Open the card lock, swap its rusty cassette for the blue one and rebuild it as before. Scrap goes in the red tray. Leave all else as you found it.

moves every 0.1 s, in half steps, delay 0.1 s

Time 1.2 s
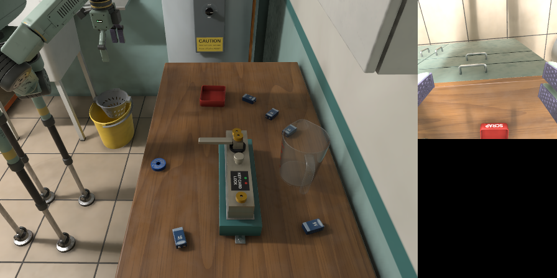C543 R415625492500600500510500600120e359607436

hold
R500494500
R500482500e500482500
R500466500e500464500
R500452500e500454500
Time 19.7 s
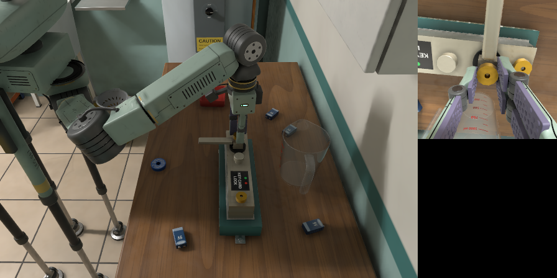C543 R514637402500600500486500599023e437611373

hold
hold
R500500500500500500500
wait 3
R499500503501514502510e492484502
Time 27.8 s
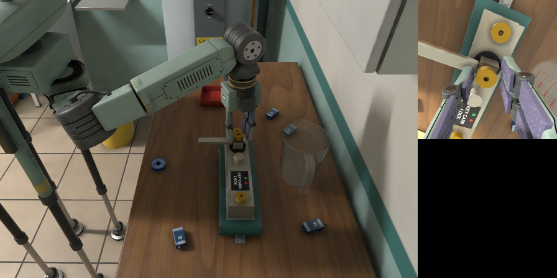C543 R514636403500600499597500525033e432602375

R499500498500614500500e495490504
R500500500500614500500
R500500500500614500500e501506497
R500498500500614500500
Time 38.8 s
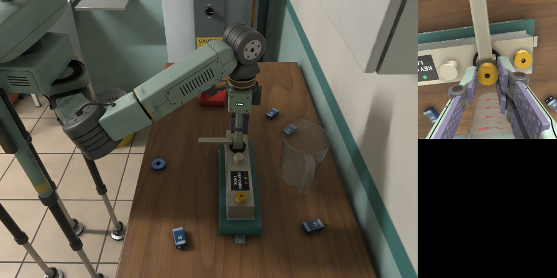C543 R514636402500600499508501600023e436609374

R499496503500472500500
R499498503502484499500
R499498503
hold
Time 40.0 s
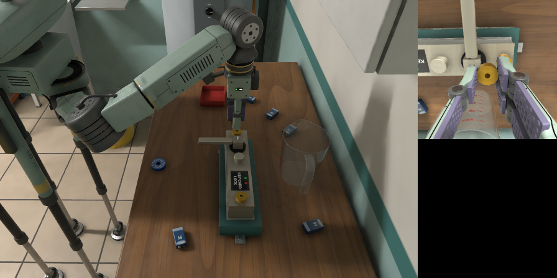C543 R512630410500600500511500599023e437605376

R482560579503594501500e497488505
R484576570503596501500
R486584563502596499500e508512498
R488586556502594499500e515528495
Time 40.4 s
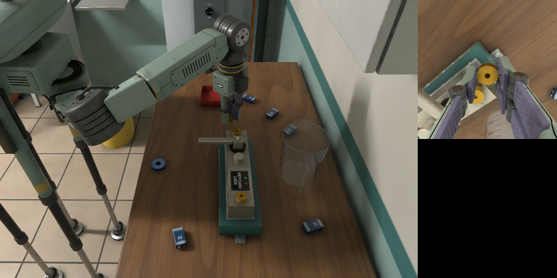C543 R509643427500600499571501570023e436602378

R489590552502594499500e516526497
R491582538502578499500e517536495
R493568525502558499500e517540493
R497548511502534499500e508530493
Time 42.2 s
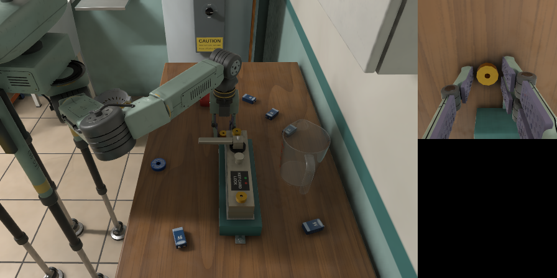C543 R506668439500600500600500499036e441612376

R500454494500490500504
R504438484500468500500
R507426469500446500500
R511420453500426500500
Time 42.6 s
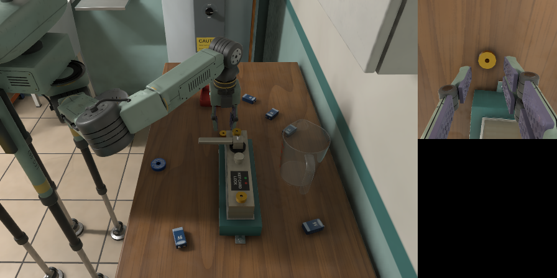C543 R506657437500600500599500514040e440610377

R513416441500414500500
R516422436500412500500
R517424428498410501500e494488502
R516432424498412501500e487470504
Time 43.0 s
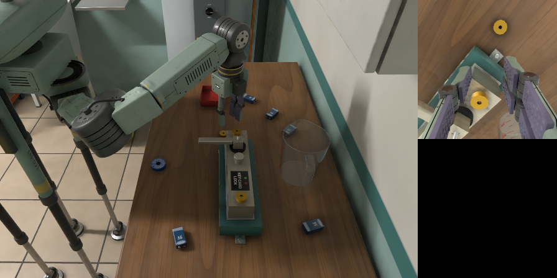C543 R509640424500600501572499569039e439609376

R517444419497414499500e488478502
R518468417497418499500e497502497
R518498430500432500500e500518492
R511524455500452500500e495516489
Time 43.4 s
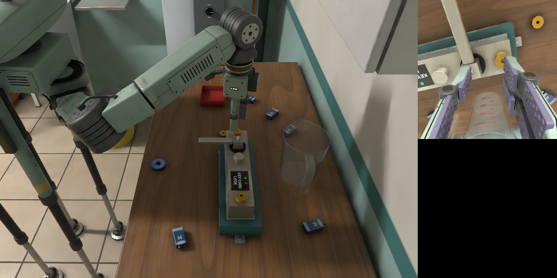C543 R513630407500600501519499598039e437606376

R506540477497472499500e486506488
R502548493e484504488
R500544500
R500534500500498500500
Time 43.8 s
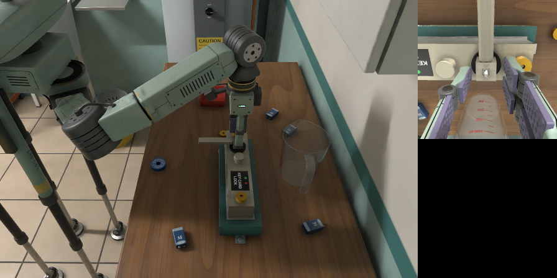C543 R514639403500600500501500600039e435609373

R500520500500498500476
hold
R500502500500502500500
hold
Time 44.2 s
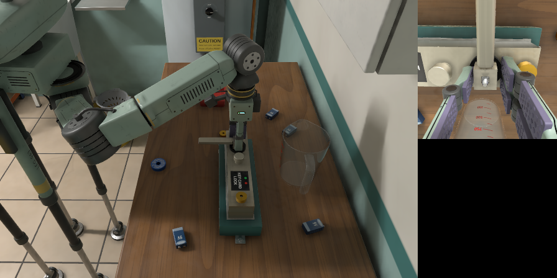C543 R514642403500600500501500600029e434611372

hold
hold
hold
R501482502
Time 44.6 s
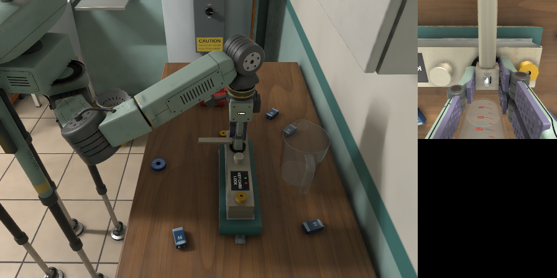C543 R514642402500600500501500600025e434611372

R501464502
R499448503
R499444504
R493456513
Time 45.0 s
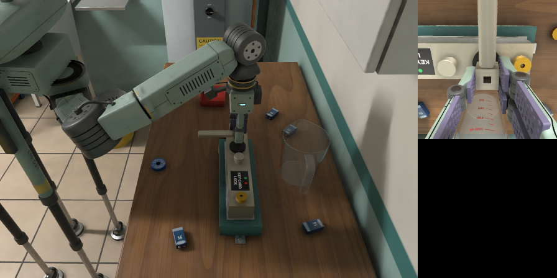C543 R514635403500600500501500600025e435608374

R484478524
R471508542499500498500
R461530558501500496500
R455548566501500496500
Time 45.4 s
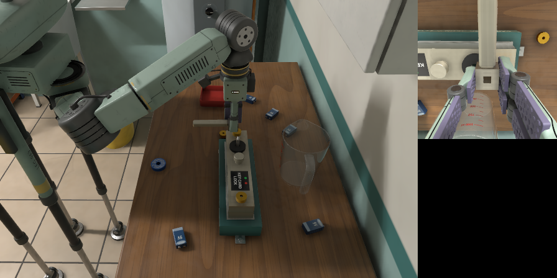C543 R510632410502600499501500600025e434605374

R454558567501500496500
R455568566501502496500
R457576564501502496500
R463578555503500497500e491524486
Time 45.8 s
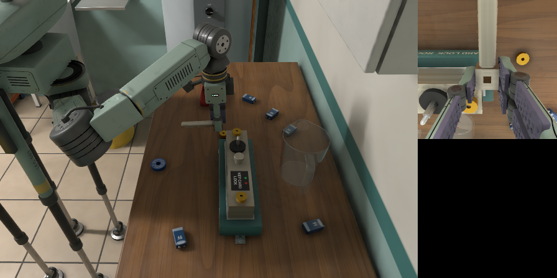C543 R500646424506600499502501600025e429610370

R466580552503500497500
R473576540501500496500
R481566527
R491546511
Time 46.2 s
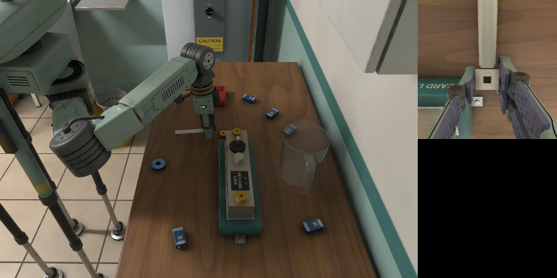C543 R493662433509600499502501600025e428615367

R499528503
R500512500
hold
hold
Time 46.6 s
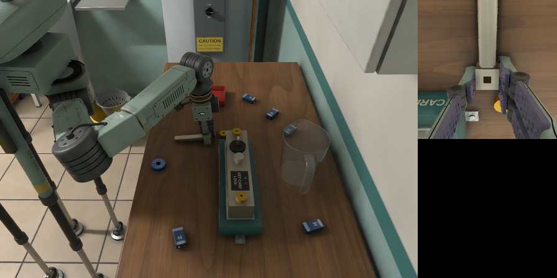C543 R493668434509600500502500600025e429618366

hold
hold
R502500499
R501500497
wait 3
R500500500500500500515
R500498500
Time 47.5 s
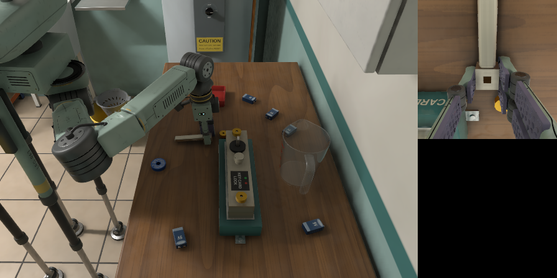C543 R493668434509600500502500600025e429618366

R500482500
R502464499500502500526
R503450497500510500500
R505438490501522502500
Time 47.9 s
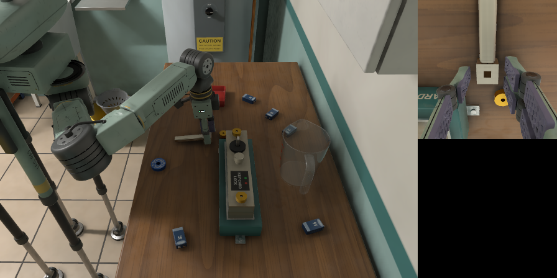C543 R493664434510600500503500600046e429616367

R516430472501552504500
R530424455501580504500
R539428442502592506500
R543432436504594505500
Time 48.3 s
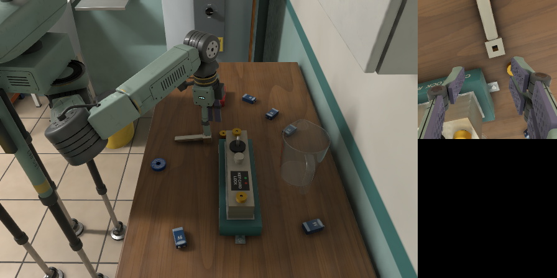C543 R497649429507600497538500593056e427607370

R548440431503596503500e506466521
R549450428503594503500e516484518
R548468426505588503500e517490516
R547482429504584501500
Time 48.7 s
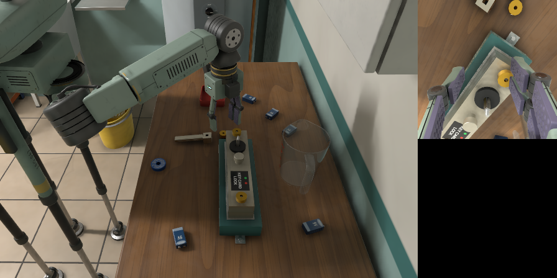C543 R506636414501600498589500546056e429599375

R535506450502562499500
R520528471500538500500
R509542487
R503546497499504498500
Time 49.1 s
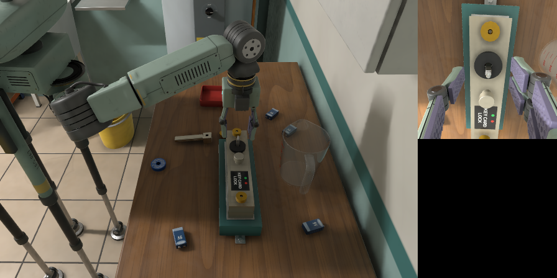C543 R514636403499600500600501501056e431599376

R500540500
R500528500500498500477
R500514500500498500500
R501506502500500500500
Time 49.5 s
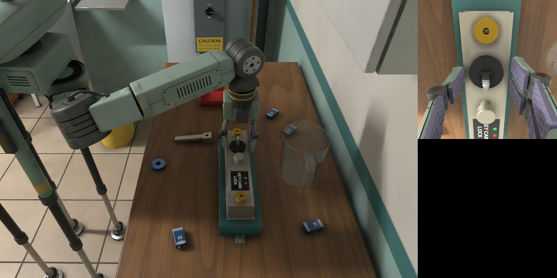C543 R514644402500600500600500499056e431602374

hold
hold
hold
hold
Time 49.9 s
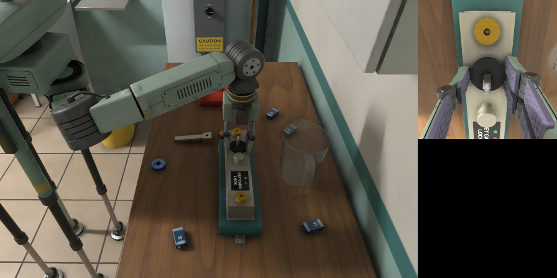C543 R514645403500600500600500499042e431603374

hold
R502480499
R502458499
R503440501
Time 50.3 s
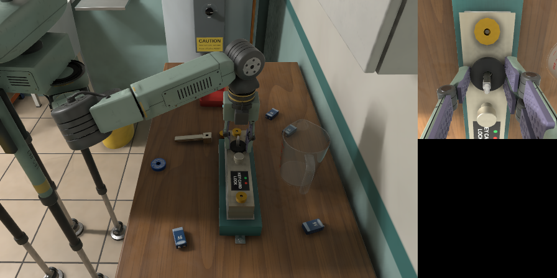C543 R514644402499600500600501499041e431602374

R503436501499500498490
R504444511
R505458524
R512486553
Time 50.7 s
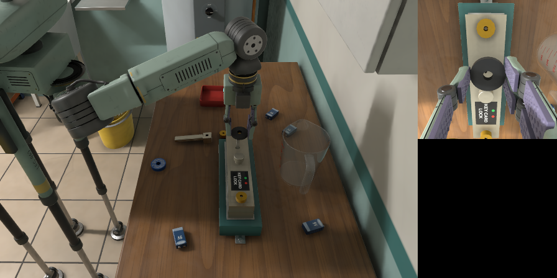C543 R515632403500600500600500499041e432597378

R518516578
R523540594e546518519
R522554592e550536514
R520570584e548540512
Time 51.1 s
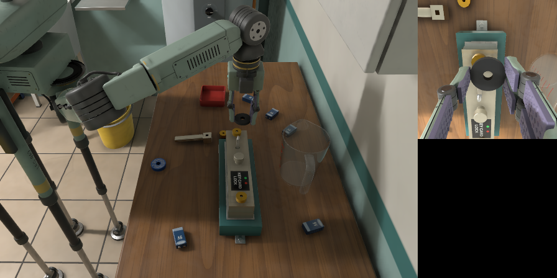C543 R518633418500600499600500499041e439597383

R517580576
R515590569
R514592560
R512586546
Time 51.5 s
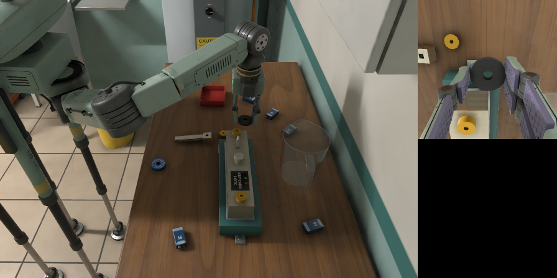C543 R522650435500600499600500499041e448605385

R508578533
R503558516
R500536506
R500516500
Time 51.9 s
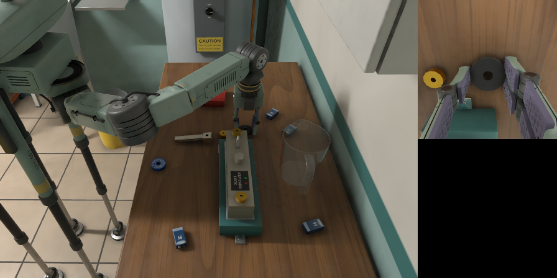C543 R524667442500600499600500499041e453612387

hold
hold
R500498500500500500515
hold
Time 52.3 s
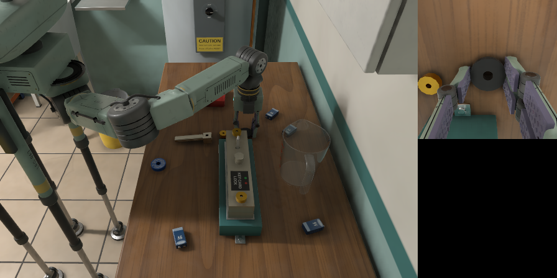C543 R524669442500600500600500499041e453613386

R500500500
hold
hold
hold
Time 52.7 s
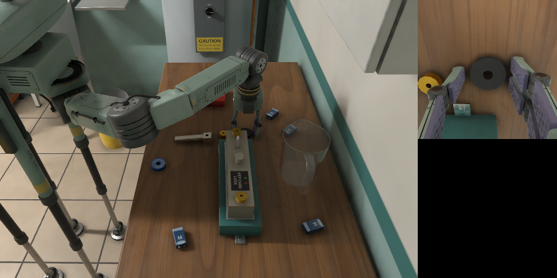C543 R524669442500600500600500499056e453613386

R500496500
R500482500
R499464498500500500484
R497444484
R494430468
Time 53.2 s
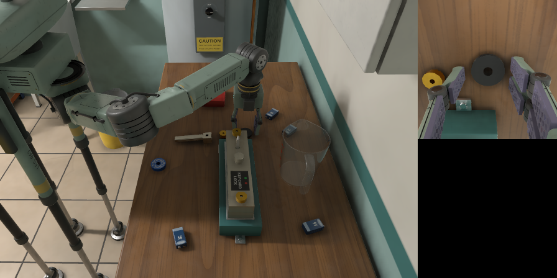C543 R524665442500600500600500499055e453611387

R491422450
R489420438
R487422431
R488426426
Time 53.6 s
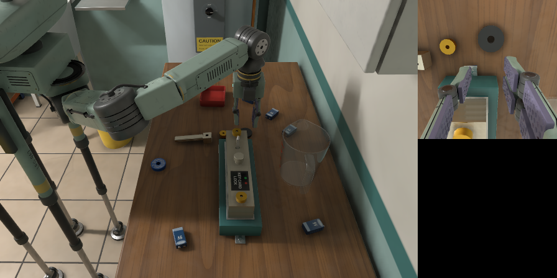C543 R522649433500600500600500499040e447605385

R487436423
R485444419
R484456409
R482470401
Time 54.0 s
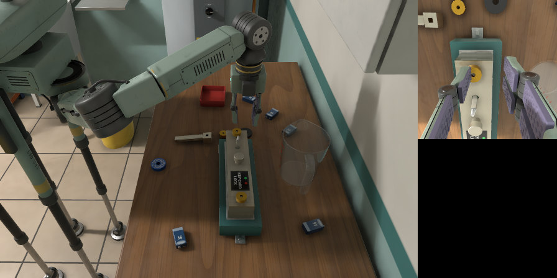C543 R519635417500600500600500499040e440601381

R482490401
R484504407
R488520426
R490534449
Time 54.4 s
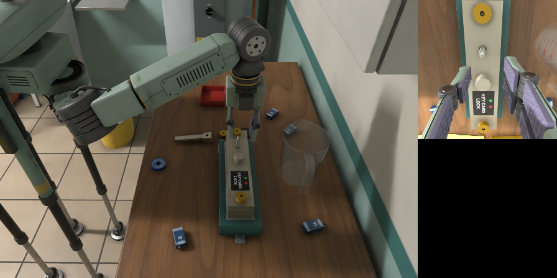C543 R515631396500600500600500499040e433601376

R497544476
R500546492
R500538500
R500526500500498500472
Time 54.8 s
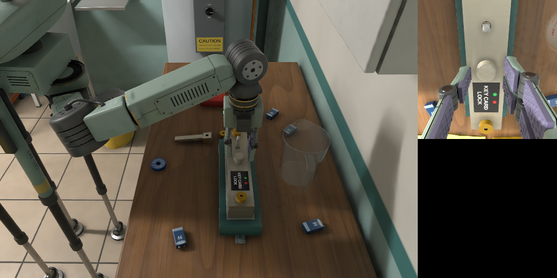C543 R514640389500600500600500499040e430606372

R501514502500500500500
hold
hold
hold
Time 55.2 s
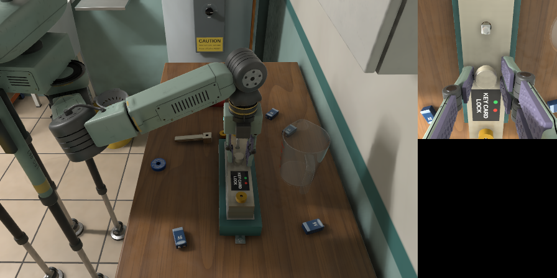C543 R514643389500600500600500499029e429607371

hold
hold
hold
hold
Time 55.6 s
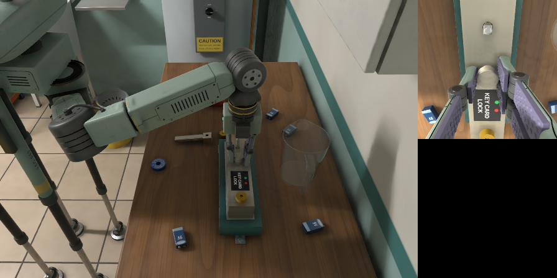C543 R514643389500600500600500499024e429607371

R502488499
R502476499
R503462501
R504462505
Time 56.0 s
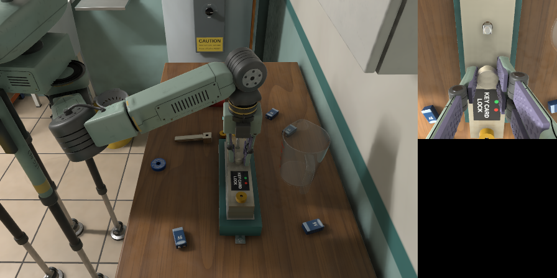C543 R514642389500600500600500499023e429607371

R512462519
R523460539
R535464565
R542480581500500500500
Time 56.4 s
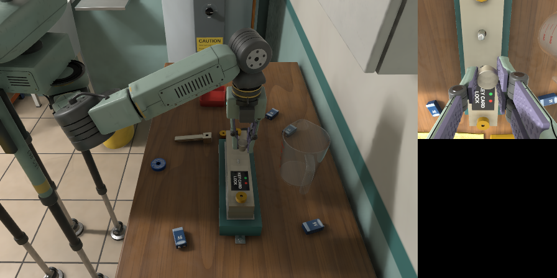C543 R517633393500600500600500499023e433602375

R545508586
R545534585
R544554581
R540562576
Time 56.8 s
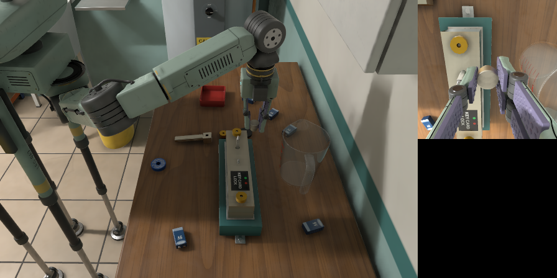C543 R526634411500600500600500499023e445602384

R539570574
R538572568
R530574558
R521574542
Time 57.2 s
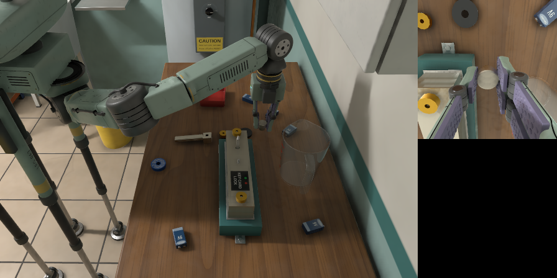C543 R534648427500600500600500499023e454608390

R511570524
R504564507
R500548500
R499530498
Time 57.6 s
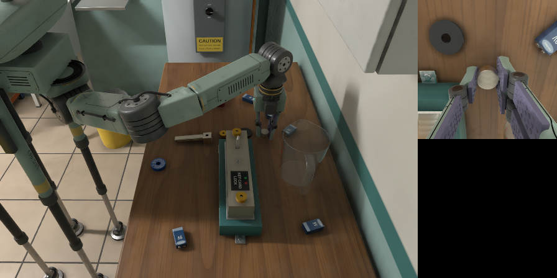C543 R537663432500600500600500499023e458615391

R500512500
hold
hold
R500500500
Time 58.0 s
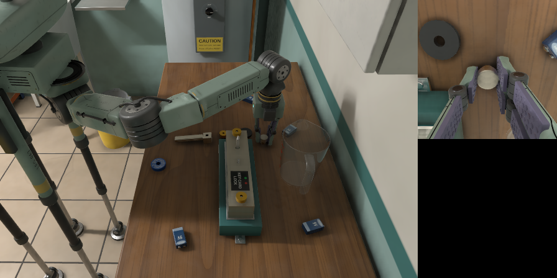C543 R537667432500600500600500499023e458617390

R500500500500500500517
hold
hold
hold
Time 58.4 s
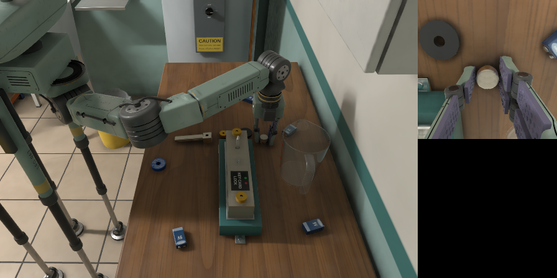C543 R537667432500600500600500499033e458617390

hold
hold
R500496500
R500480500
R499462498500504500496
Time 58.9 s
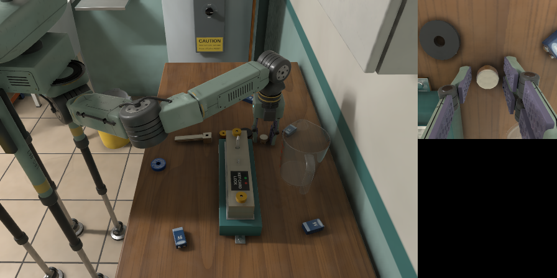C543 R537667432500600500600500499040e458617390

R497448490500524500500e492466507
R494442479500548500500
R489446464500574500500
R485454450500594500500
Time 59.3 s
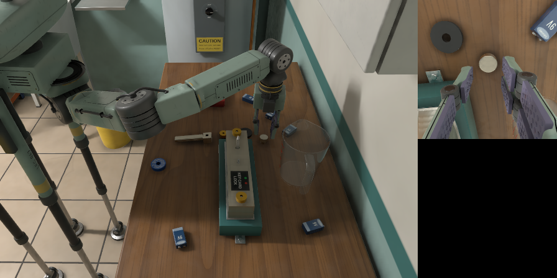C543 R537657430500600500598500481036e456611391

R482462443500604500500
R479462439500608500500
R479462439500608500500
R481464439500606500500e471488482
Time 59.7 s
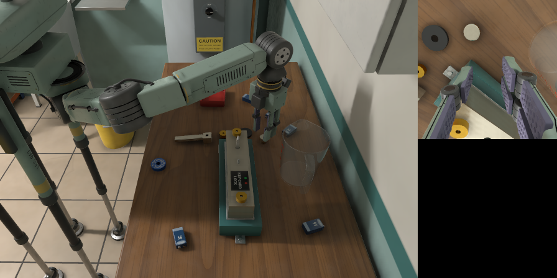C543 R533648419500600500560500420036e449603388

R481468437500606500500
R480472435501608502500
R478476436501606502500e475496480
R477480434500608500500e472500477
